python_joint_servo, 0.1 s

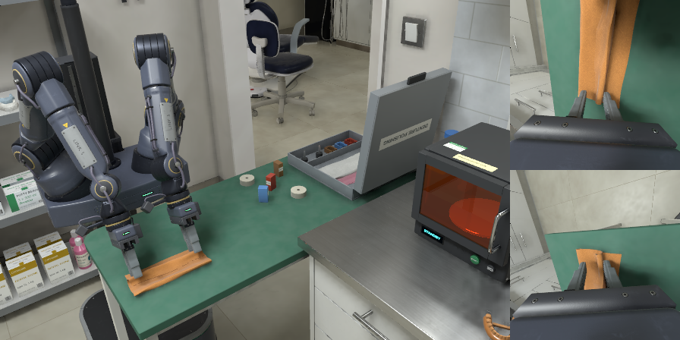R joints -30 46 -21 109 -62 12 -18, 527 -104 32, 45 1 -89, -89 -1 -45, 32. L joints -38 50 -23 106 -53 13 -18, 526 60 32, 45 1 -89, -89 -1 -45, 32. Torso joints 533. Base. Camera 1485 -289 804, -76 44 -48, 53 85 -6
right.servo_j([-0.531, 0.805, -0.370, 1.905, -1.076, 0.203, -0.318])
right.gripper.move(0.032)
left.servo_j([-0.664, 0.876, -0.409, 1.857, -0.927, 0.235, -0.320])
left.gripper.move(0.032)
torso.move(0.533)
base.move(0.000, 0.000, 0.000)

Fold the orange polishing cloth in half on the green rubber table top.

right.servo_j([-0.531, 0.809, -0.374, 1.899, -1.077, 0.193, -0.314])
left.servo_j([-0.654, 0.875, -0.401, 1.851, -0.927, 0.239, -0.329])
